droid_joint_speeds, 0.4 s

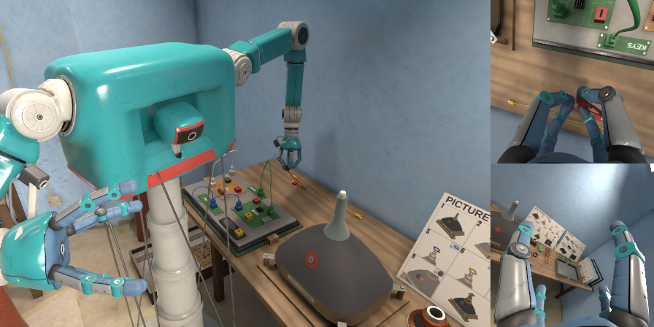R joints 8 47 20 115 112 -61 48, 439 -318 537, 53 84 -7, 85 -53 1, 126, tips 0 -73 123, 72 0 123, 0 72 123, -72 0 123. L joints -7 107 -79 112 -135 -9 -92, 76 546 155, 17 -21 -96, -76 -65 1, 12, tips 0 19 123, 4 0 117, 0 -6 117, -20 0 123. Torso joints 593. Base. Camera 742 -454 801, -59 65 -47, 74 67 0

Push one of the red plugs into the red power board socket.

[0.00, 0.00, 0.00, 0.00, 0.00, 0.00, 0.00, 0.00, 0.000, 0.000, 0.000, 0.000, 0.000, 0.000, 0.000, 0.000, 0.000, 0.000, 0.000, 0.000, -0.13, 0.11, -0.12, 0.35, 0.04, 0.37, -0.13, 1.00, 0.000, 0.004, 0.003, 0.005, 0.000, 0.004, 0.000, -0.004, 0.004, -0.004, 0.000, 0.004, 0.000, 0.000, 0.000, 0.000]
